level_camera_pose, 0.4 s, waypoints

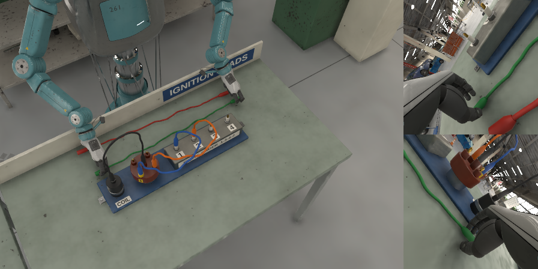R -385 1372 719, -9 97 -23, 58 -14 -80, 30, tips 15 27 124, 21 71 125, 4 71 125. L 171 1355 1070, 24 97 8, -55 7 83, 30, tips 15 -25 125, 22 -69 126, 4 -69 125. Base. Camera 1390, 1 84 54, 100 -2 0
R404843430491597477558486420030t500500500i500500500m500500500 L543839518524597508445507583030t500500500i500500500m500500500 B500500500

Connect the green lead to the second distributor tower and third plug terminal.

R404844430485597481558493419028t500499500i500497500m500498501 L542839517524597508446507584030t500501500 B500499500
